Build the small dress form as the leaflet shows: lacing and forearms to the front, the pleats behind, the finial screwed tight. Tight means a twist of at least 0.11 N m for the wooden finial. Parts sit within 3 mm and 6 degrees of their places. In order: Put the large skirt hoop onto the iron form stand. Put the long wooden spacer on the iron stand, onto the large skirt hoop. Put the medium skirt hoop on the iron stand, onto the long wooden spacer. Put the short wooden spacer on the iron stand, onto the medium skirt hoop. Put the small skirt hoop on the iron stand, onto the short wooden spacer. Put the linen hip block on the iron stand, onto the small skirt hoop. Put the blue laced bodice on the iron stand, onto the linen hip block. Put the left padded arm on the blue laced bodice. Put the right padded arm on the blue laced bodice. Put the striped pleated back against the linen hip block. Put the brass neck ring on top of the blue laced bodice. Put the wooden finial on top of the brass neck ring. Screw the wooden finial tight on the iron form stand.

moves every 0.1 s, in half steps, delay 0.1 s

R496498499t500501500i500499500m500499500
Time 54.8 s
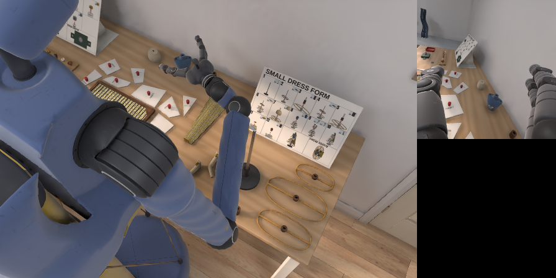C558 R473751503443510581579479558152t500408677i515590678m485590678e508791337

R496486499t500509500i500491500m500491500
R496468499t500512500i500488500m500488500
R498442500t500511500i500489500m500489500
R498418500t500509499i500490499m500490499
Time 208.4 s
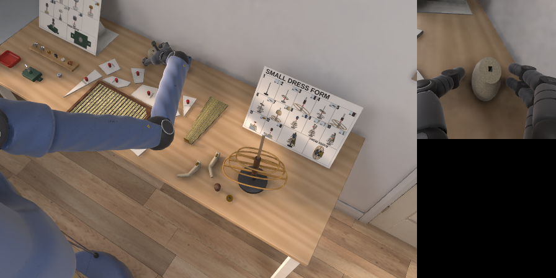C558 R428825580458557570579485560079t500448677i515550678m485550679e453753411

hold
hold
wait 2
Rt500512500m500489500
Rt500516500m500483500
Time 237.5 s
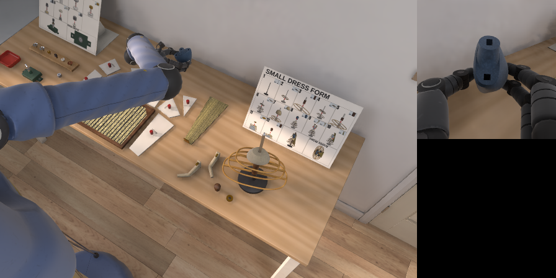C558 R469811556582542537543496410043t500470676i515539678m485531678e463716440

R537474464501476494500e523360541
R539472463501478496500e508360545
R541470461500482500500e487364551
R544468457500484500500
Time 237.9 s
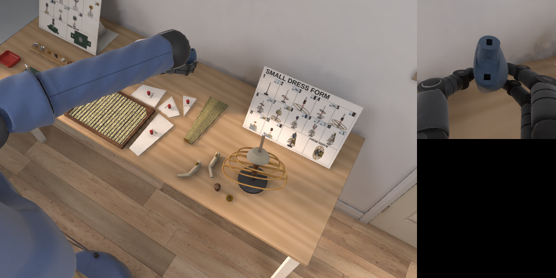C558 R476807550576537553559495419043t500470676i515539678m485531678e469686447

R548462454500484500500
R553460446498486502500e462382545
R558454445498488502500e461392533
R565448438498490502500
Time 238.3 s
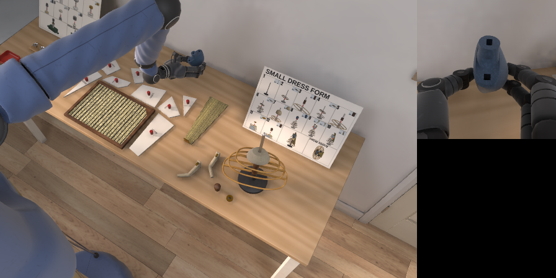C558 R485801541569537563569495428043t500470676i515539678m485531678e462658459

R570444430496492503500
R570440426496496503500
R566438428496500503500
R564438426496502503500
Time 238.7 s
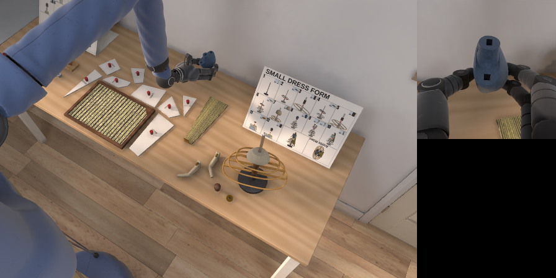C558 R499791528564539566573495432043t500470676i515539678m485531678e451636466

R564436428498504504500
R562436425498506504500
R558434425496508503500
R556432427496510503500
